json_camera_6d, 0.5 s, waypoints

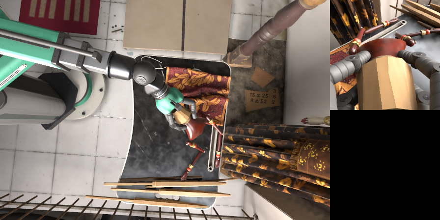R 78 35 784, 58 60 56, -69 72 -6, 36, tips 19 -27 144, 18 25 145, -18 7 141, -18 -8 141. Camera 1636, 3 -5 -100
{"arm": {"position": [0.078, 0.035, 0.784], "rotation": [0.433, 0.353, -0.830, -0.694, 0.718, -0.057], "gripper": 0.036, "thumb": [0.019, -0.027, 0.144], "index": [0.018, 0.025, 0.145], "middle": [-0.018, 0.007, 0.141], "ring": [-0.018, -0.008, 0.141]}}

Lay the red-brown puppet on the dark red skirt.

{"arm": {"position": [0.122, -0.029, 0.797], "rotation": [0.255, 0.515, -0.818, -0.921, 0.386, -0.045], "gripper": 0.022, "thumb": [0.018, -0.008, 0.137], "index": [0.019, -0.009, 0.128], "middle": [-0.017, 0.006, 0.141], "ring": [-0.017, -0.005, 0.141]}}
